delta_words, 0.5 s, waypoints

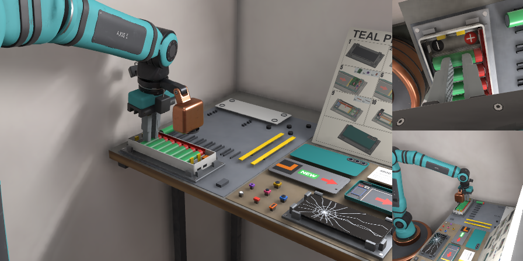R -120 491 1060, -11 99 9, 66 0 75, 14. Camera 1337, -1 41 91, 100 2 0

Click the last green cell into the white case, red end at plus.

R right 31 up 19 away 66 tipaway 5 tipleft 6 open 45
